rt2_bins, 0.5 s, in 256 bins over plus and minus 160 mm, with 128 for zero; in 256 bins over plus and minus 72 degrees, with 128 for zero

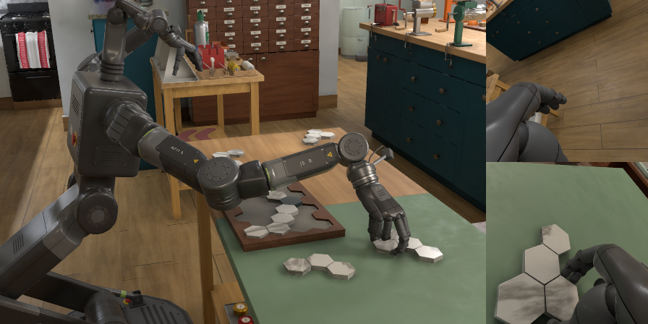R 529 -699 16, -1 -1 -100, 21 -98 1, 56, tips 15 12 125, 24 83 125, 6 82 125, -10 40 65, -21 39 59. L 440 482 213, 0 -1 -100, -96 -26 0, 96, tips 15 12 123, 21 -106 124, 4 -106 125, -13 -107 122, -28 -104 102. Base. Camera -191 -1654 640, 35 87 -34, 93 -38 -3

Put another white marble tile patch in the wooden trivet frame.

0 128 127 127 128 128 128 138 128 130 129 128 124 128 128 124 129 128 128 129 128 128 129 128 128 128 128 128 128 0 128 128 128 128 128 128 128 128 128 128 128 128 128 128 128 128 128 128
